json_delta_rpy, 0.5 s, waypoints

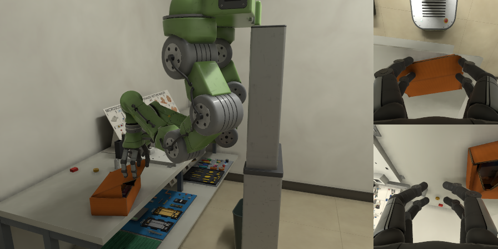R 442 -193 127, 46 -22 -86, 8 97 -21, 29, tips 19 -23 147, 18 22 147, -18 24 147, -18 -22 147. L 346 16 155, -1 1 -100, 2 100 1, 90, tips 18 53 147, 18 -53 146, -18 -53 147, -18 53 146. Base. Camera -131 961 596, 27 -93 -25, -96 -27 -2

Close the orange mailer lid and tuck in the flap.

{"right": {"position": {"x": 113.6, "y": 31.5, "z": -12.1}, "rotation": {"roll": 14.1, "pitch": 29.0, "yaw": 5.2}, "grip": 0.55, "thumb": {"thumb_x": 0.0, "thumb_y": -20.4, "thumb_z": 0.1}, "index": {"index_x": 0.0, "index_y": 20.5, "index_z": 0.2}, "middle": {"middle_x": 0.0, "middle_y": 18.2, "middle_z": 0.1}, "ring": {"ring_x": 0.0, "ring_y": -20.1, "ring_z": 0.1}}, "left": {"position": {"x": -16.7, "y": 0.5, "z": -86.2}, "rotation": {"roll": -0.2, "pitch": -7.5, "yaw": 0.0}, "thumb": {"thumb_x": 0.0, "thumb_y": 0.6, "thumb_z": -0.9}, "index": {"index_x": 0.0, "index_y": 0.4, "index_z": 0.0}, "middle": {"middle_x": 0.0, "middle_y": 0.3, "middle_z": -0.2}, "ring": {"ring_x": 0.0, "ring_y": -0.5, "ring_z": 0.8}}, "base": {"forward": 0.5, "left": 0.1, "turn_left": 0.0}}
